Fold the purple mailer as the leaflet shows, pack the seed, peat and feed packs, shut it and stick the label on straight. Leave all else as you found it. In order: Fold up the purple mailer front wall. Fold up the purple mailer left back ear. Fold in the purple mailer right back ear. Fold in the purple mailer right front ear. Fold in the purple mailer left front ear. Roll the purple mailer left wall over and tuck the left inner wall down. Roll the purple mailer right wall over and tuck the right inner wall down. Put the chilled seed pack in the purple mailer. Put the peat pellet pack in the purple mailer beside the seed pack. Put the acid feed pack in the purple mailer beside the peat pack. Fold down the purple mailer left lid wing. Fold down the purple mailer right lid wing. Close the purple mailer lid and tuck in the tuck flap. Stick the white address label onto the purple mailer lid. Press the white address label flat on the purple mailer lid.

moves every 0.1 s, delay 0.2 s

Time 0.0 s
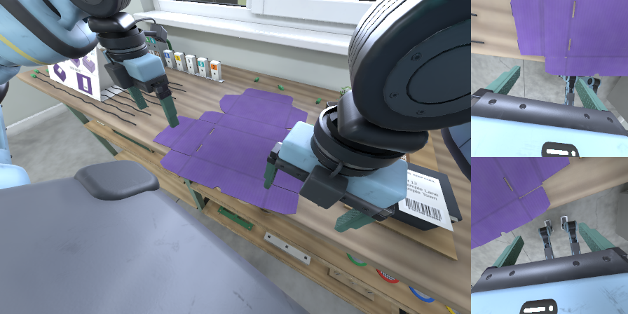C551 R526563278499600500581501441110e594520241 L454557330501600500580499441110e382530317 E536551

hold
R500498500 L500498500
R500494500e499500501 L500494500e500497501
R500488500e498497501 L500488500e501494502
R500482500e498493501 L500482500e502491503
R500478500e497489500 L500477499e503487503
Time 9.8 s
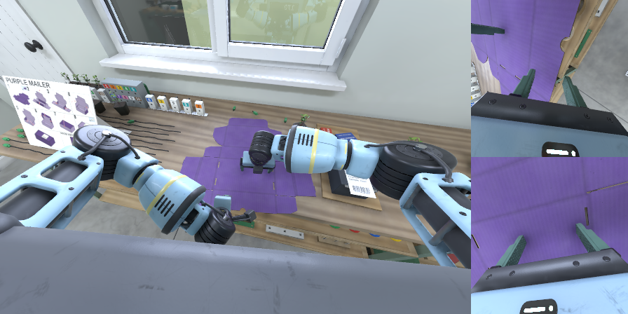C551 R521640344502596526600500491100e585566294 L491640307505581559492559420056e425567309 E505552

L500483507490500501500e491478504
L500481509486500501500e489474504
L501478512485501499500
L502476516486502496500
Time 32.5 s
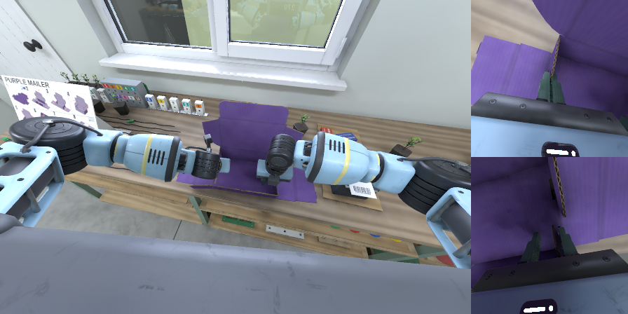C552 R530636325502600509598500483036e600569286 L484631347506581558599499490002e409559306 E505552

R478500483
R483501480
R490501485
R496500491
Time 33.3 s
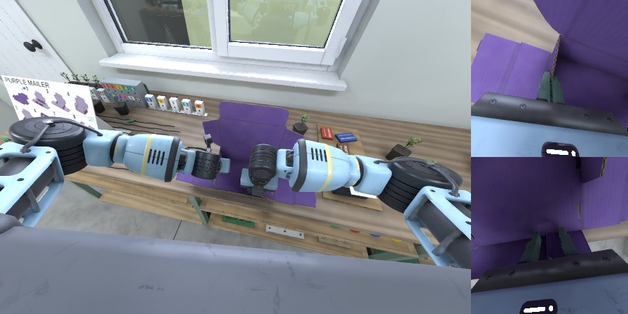C552 R518636316502600510598500483036e591573289 L484631347507581558599499490002e408559306 E505552

R523500523
R527500517501500500540
R523499508506500499540
R517497503512500498540
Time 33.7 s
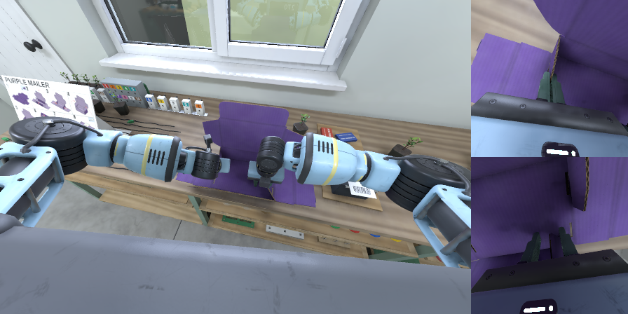C552 R526636324502600510598500483036e594570288 L484632347507581558599499490002e408559306 E505552

R514497500514500497529
R514497500514500497500
R513496500515500498500
R513496500514500498500
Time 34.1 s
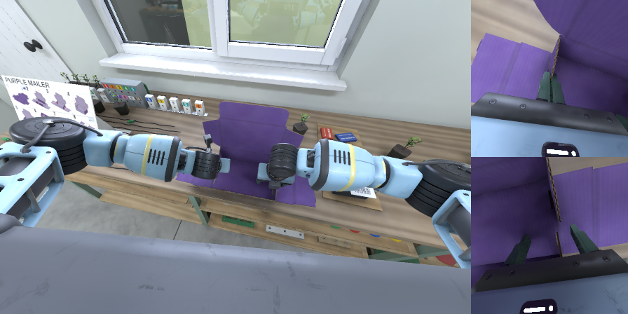C552 R534635326505596526599499483080e602570285 L484632347507581558599499490002e408559306 E505552

R508497500508501499500
hold
hold
hold
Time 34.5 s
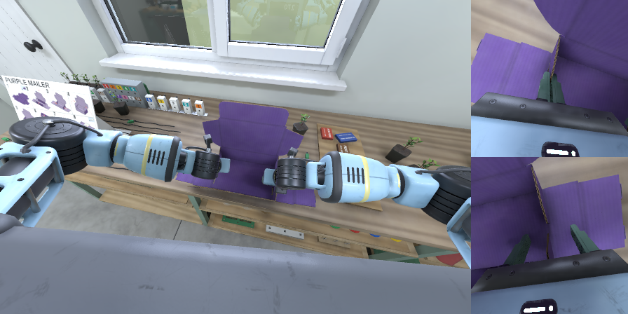C551 R538634326507591541598500482080e607570281 L484632347507581558599499490002e408559306 E505552

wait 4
R497506490500502500480e497502501
R494512483501504499500
R497511496503503499500
R503507515504501499500
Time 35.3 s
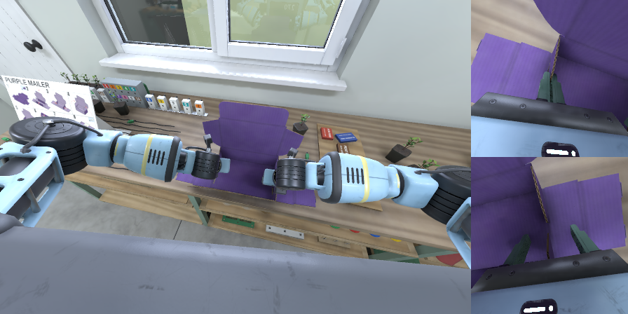C552 R537635324508591541598500481079e607570281 L484632347507581558599499490002e408559306 E505552

R505503524505500499500
R505502524505500499500
R505504524505500499500
R505507524505500499500e497500502 L499501501499499500500
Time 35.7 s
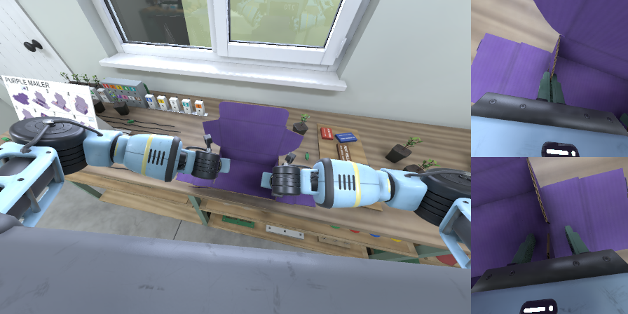C552 R537638327510589545598500478060e605572282 L484632347507581558599499490002e408559306 E505552

R503510516e497501502 L499500501496499501500
R502510506 L500499502493499502500
R502511501501500499500 L501499501495500501500
R502511501
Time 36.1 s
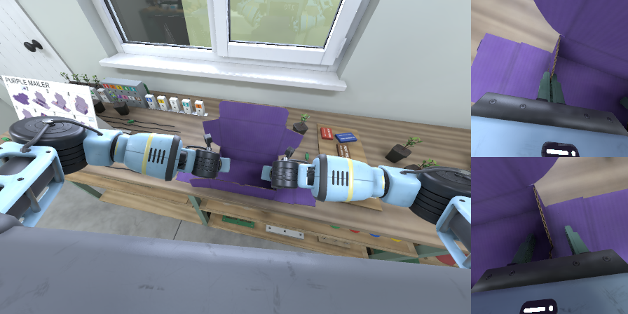C551 R539639336511586550598500479059e604572283 L484631347506582557600499490002e409559307 E505552

L500502500499500500500
R502511501500500499460
R502511501500500499460
R502511501500501499460
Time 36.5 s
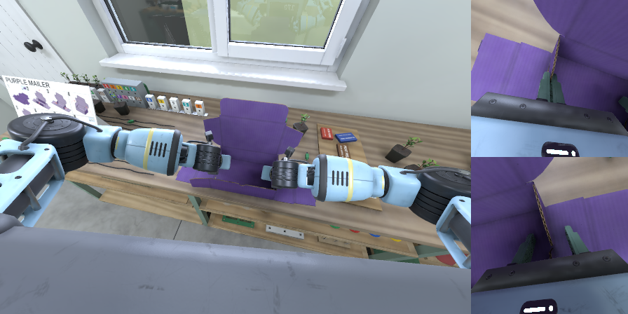C551 R539639336511585551598500479059e604572283 L484631347505584554600500490002e409558307 E505552

R503511500501501499461
R503511500
hold
hold
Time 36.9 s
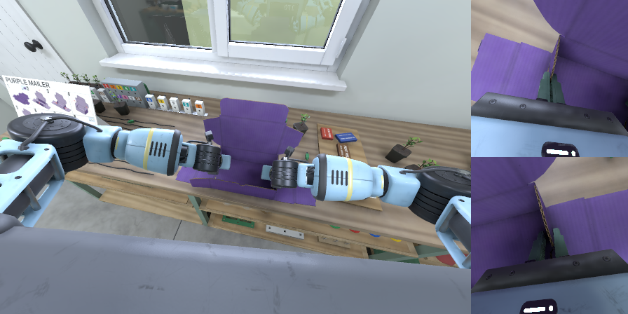C551 R539639337511585551598500479010e604572283 L484631347505584554600500490002e409558307 E505552

R502512500500500499500
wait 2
L506498499499500500540
L513496499498501500540
L522502502494507501540e517496506
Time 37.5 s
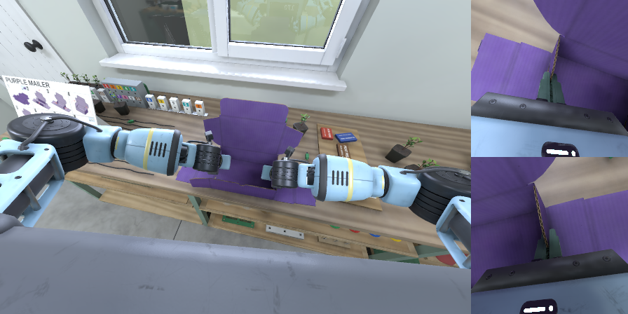C551 R539639337511585551598500479003e604572283 L484631347505584554600500491002e409558307 E505552

L525511506491511501540e521497506
L524510506493509499540
L522504505497504498527
L522500507499502497500
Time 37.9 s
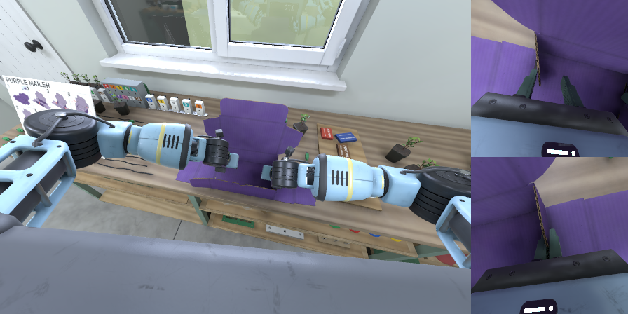C551 R539639337511585551598500479003e604572283 L493633348510589545598499480055e416557309 E505552

L522499511499502496500
L519499516499502496500
L515500517500502497500
L509500512
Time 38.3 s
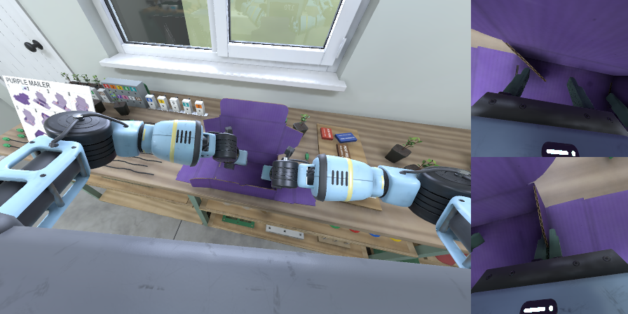C551 R539639337511585551598500479003e604572283 L502633351515589543597494477075e422559310 E505552

L503497504
L499480497e495486502
L497464491499500500460e488476502
L491461485498500501460e483475501
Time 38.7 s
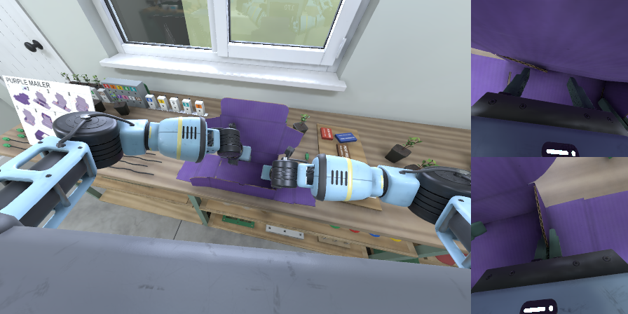C551 R539639337511585551598500478003e604572283 L505631354518589542597492476075e425559311 E505552

L483469481496500502460e479479498
L471483478492499503460e472485495
L461494475489499504460e467489491
L456501472488499505471e465493489
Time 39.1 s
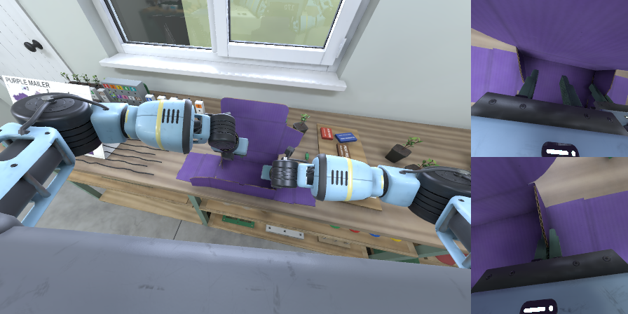C551 R539639337511585551598500478003e604572283 L500616347516591539597493476036e418550311 E505552

L455500473488499505500e465493487
L455501472488499505500e466495486
L455500472488499505500e466494484
L457502471487500505500e469496483
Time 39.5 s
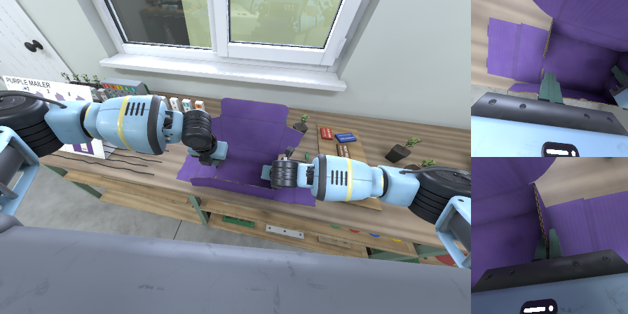C551 R539639337511585551598500478003e604572283 L481615335510597523597495478000e404546307 E505552

L460505472487500505500e473499483
L472519474489499504500e484506489
L485534477491499504500
L495544486494500503500
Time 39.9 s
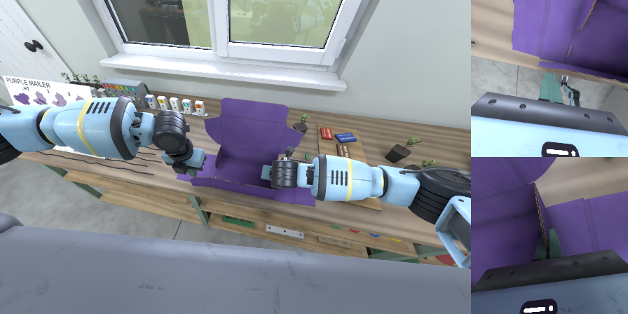C551 R539639337511585551598500478003e604572283 L463616323503600507598498479000e390544300 E505552

L499545499
L501529519
L504511535
L511501541e522498513
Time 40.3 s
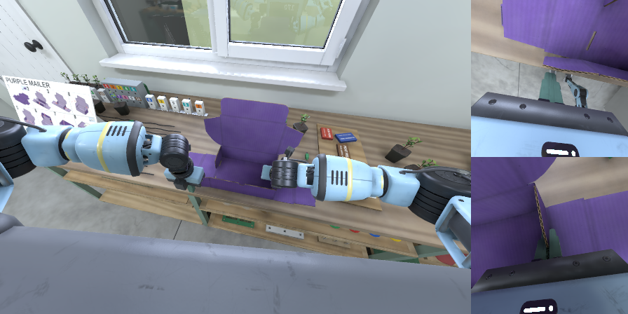C551 R539639337511585551598500478003e604572283 L461634319500600499598500479000e391553299 E505552

L519501538
L531500532
L541500523
L543500510
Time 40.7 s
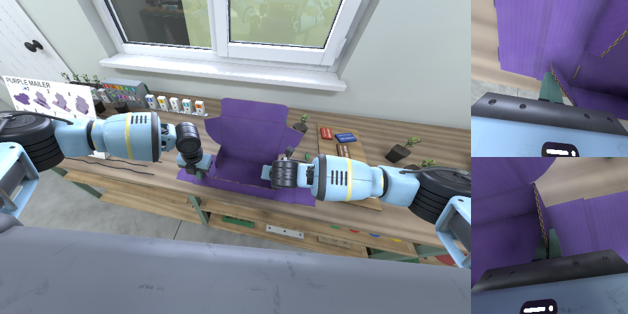C551 R539639337511585551598500478002e604572283 L467635335500600499598500480000e399554304 E505552

L540501498e532502510
L534501487e525500507
L527500479
L519501474
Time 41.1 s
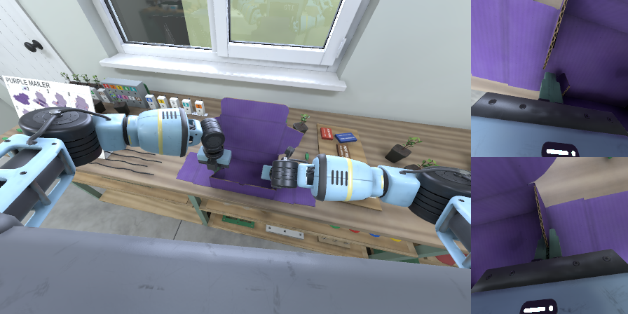C551 R539639337511585551598500478002e604572283 L485635337500600499598500479000e415556309 E505552

L512501474
L505501484
L502498495
L501483501
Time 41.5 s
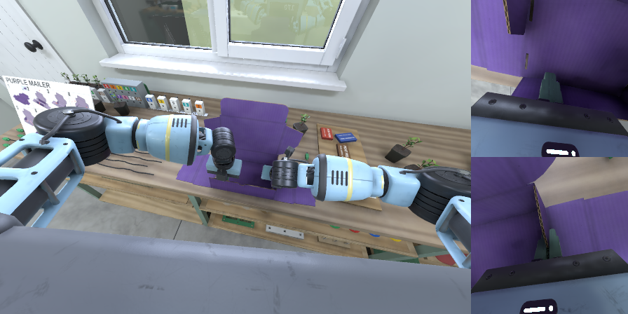C551 R539639337510585551598500480003e604572283 L492634326500600500598500480000e420557310 E505552

L502465504e497479502
L501456506e496474502
L498461505501499499500e491478500
L482480502507497492500e464489491
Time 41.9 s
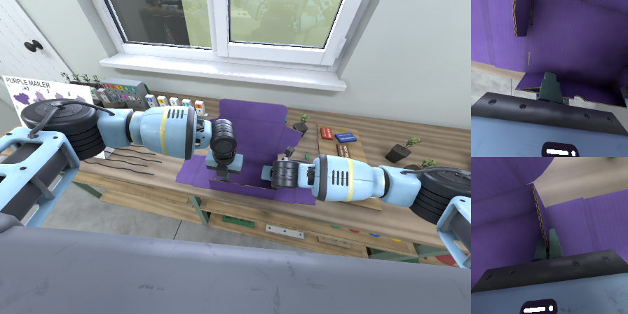C551 R539639337510585551598501480003e604572283 L492624326500600500598500479000e419553311 E505552

L465498497513495485500
L457505494516494481500
L457506493517494480500
L459509494517494480500
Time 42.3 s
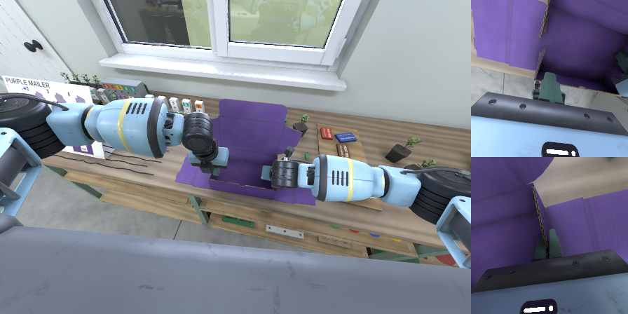C551 R539639337510585551598501480003e604572283 L482617326514598514598488484000e404547307 E505552

L462512496517494481500
L465518499516494481500
L468523501515494482500
L473523501513495486500
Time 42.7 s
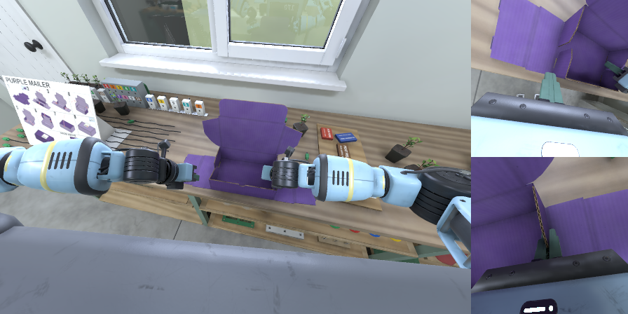C551 R539639337510585551598501480003e604572283 L465621324539583540592463487000e374555285 E505552

L479519501511496489500
L482516502510497490500
L484515501509497491500
L490509500505498495500
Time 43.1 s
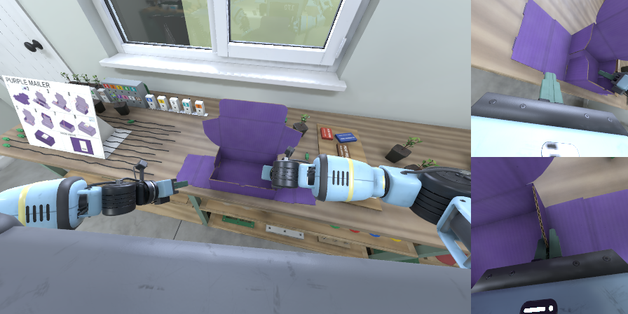C551 R539639337510585551598501480003e604572283 L454630325551565557584447485000e363562266 E505552

L497503501502500498500
hold
hold
hold
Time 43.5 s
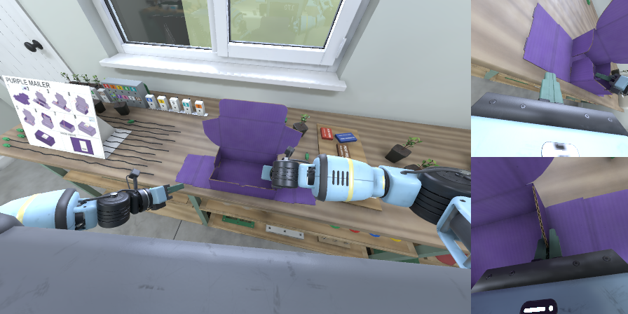C551 R539639337510585551598501480003e604572283 L450633324554557562580442483000e360565259 E505552

hold
L501500501
L501499501
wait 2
R503511500500502500500 L500501501
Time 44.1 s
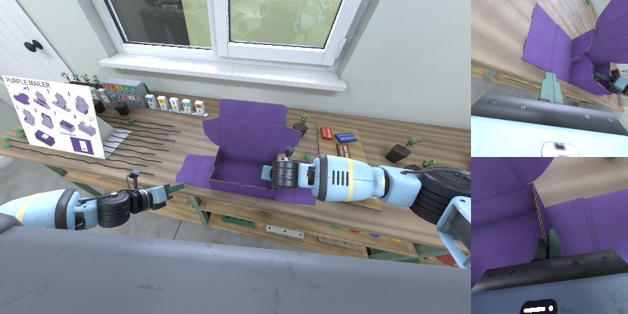C551 R539639337510585551598501480003e604572283 L450633325554557562580442483000e360565259 E505552

R503511500501502504500 L500501500500499500500
R503511500502502508500 L499500498
R502511500502502511500 L500500497500499500500
R502511500502502511500 L500501501
R502512500502502507500 L503502519499499500500e506501514
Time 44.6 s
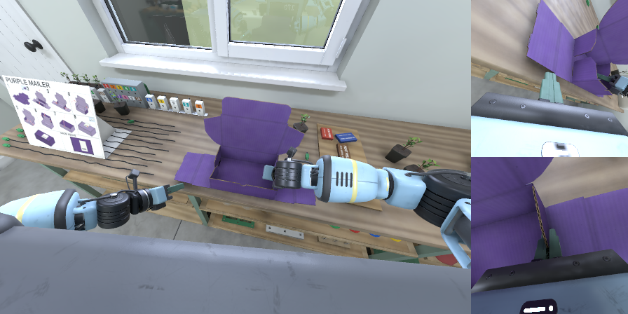C551 R539639337505585552598507480003e607573281 L450633324553557563580442484000e360565258 E505552

L507500535e511502525
L513495528
L517491508
R502512500500501499500 L518488499
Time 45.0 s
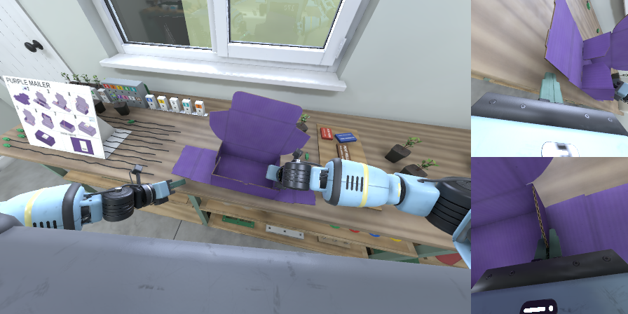C551 R539639337496584554596517480003e610573278 L451632331553557563580442485000e363565263 E505552

R501512500500501497500 L517490498500500500510
R501512500499501493500 L514495500
R501512500498501489500 L512499500500500500526
R501512500498501488500e482501512 L514501499
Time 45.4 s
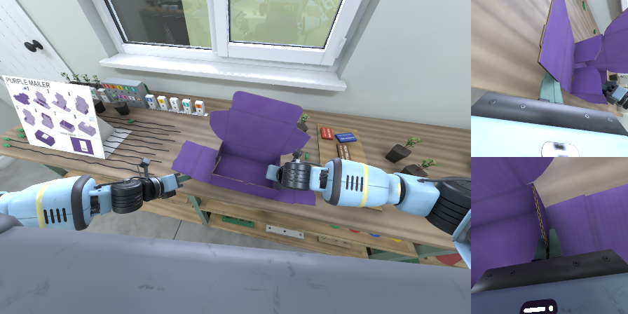C551 R539639337497584554597516480003e610573278 L458628332553557563580442485005e365566268 E505552

R502512500498501491500e485501510 L517500499499501501521
R502512500499501493500 L516496500497502501500
R502512499499501494500 L514489502496503500511
R502512499499501494500 L508477507495504498500
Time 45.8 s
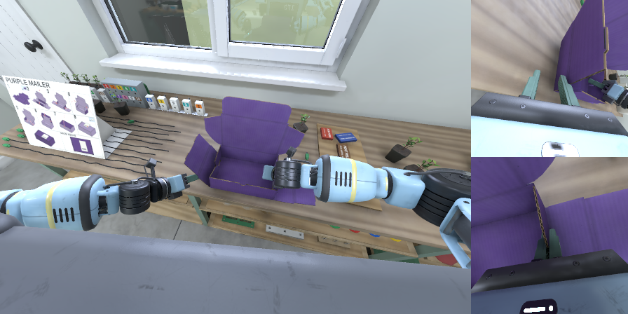C551 R539639337508585552598503480003e605572282 L463628331552558563581443485044e368568271 E505552

R503512499499501493500 L503469512493505496516e497468509
L510476518491506498500e507468521
L525487522489507502505
L535498525490508508500
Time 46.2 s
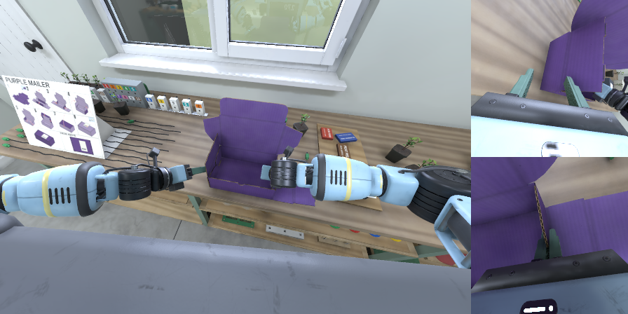C551 R539639337512585551598499479003e603572283 L467619333556561556579441485069e368561276 E505552

L537506527492507514495
R503511499500500498500 L532514524496504522500
R503511499500500499500 L523519518500502528484e558486541
R503511499500500500500 L512526510503500529500e554492532
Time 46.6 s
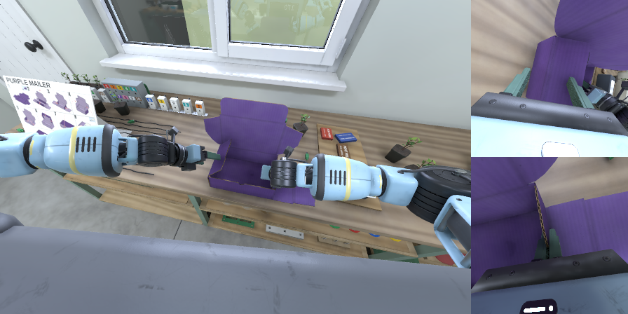C551 R539639337512585551598499479003e603572283 L480617343555573540583447484073e383551294 E505552

L501530505506499527488e546501522
R503512499500500500500 L495528503507498520500
L493525503506498513500
L492520503506498509500
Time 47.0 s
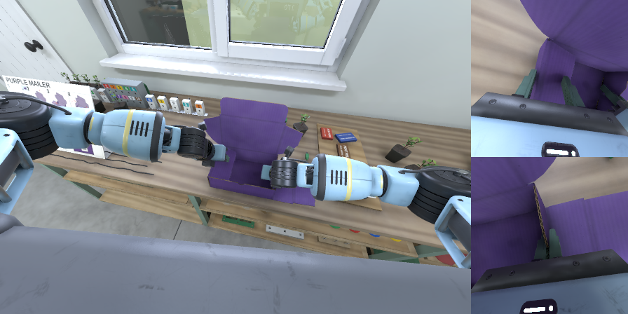C551 R539639337511585551598500479003e603572283 L486625347523587543597484481045e405547307 E505552

L491517503506498509500
L489511503504496509500
L489505503502495509469
L493501502501497506500
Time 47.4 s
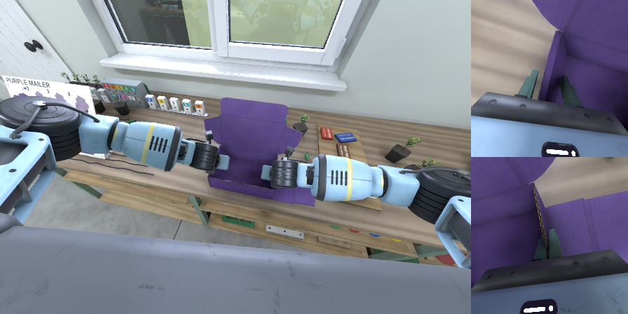C551 R539639337511585551598500479002e604572283 L483633348508585552599502483045e411551309 E505552

hold
hold
hold
hold
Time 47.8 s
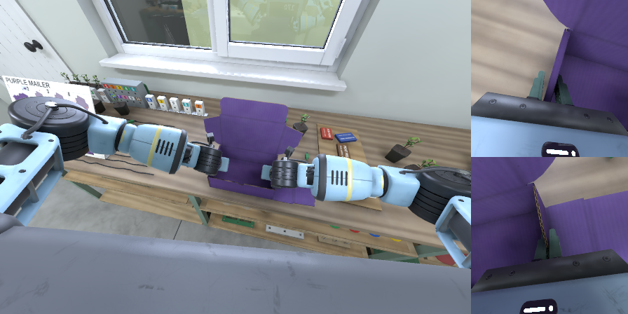C551 R539639337510585551598501479002e604572283 L481634348499584554599510487017e414551310 E505552

L497502502500498501497
L498508502e506502502
L499514502
L500519501
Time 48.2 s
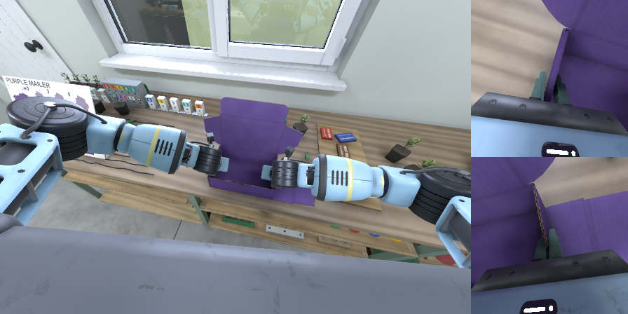C551 R539639337510585551598501479002e604572283 L481634348500584554599509486016e413551310 E505552

L501523501
L501521500
L501519501501497503540
L501514501501498502540
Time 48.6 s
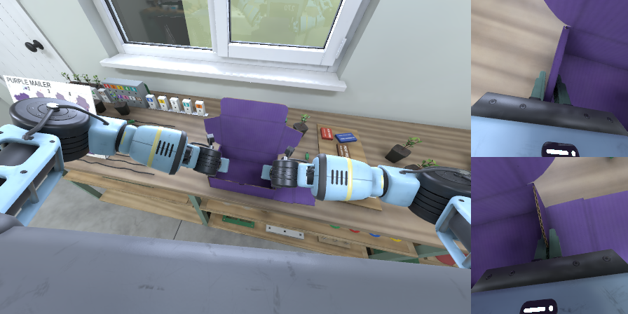C551 R539639337511585551598500479002e604572284 L481636349501585553599508485017e414552310 E505552

L501508501501499500540
L504498502502501496539
L506492502502503493500
L505492502501503494500
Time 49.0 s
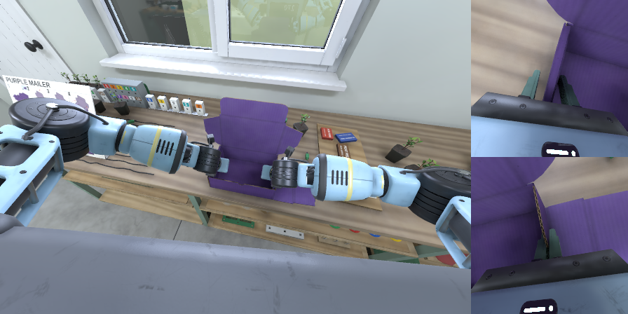C551 R539639337511585551598500479002e604572283 L481636348502586551599507485045e414552310 E505552

hold
L501499501
L500500501501500500500
L500501501e501497500
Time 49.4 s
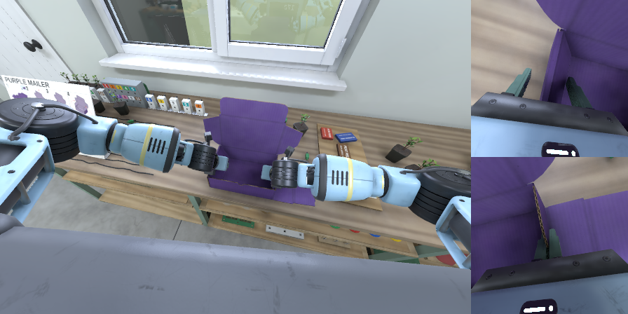C551 R539639337511585551598500479002e604572283 L483633348510585551598500481070e410551308 E505552

hold
hold
hold
hold
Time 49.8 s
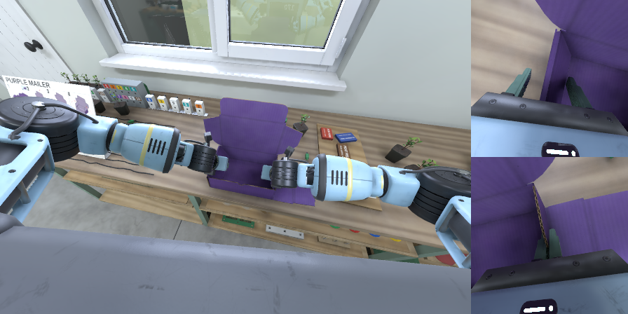C551 R539639337511585551598500479002e604572283 L483633348510585552598500481070e410551309 E505552

L500503501
hold
L500503500
hold
hold
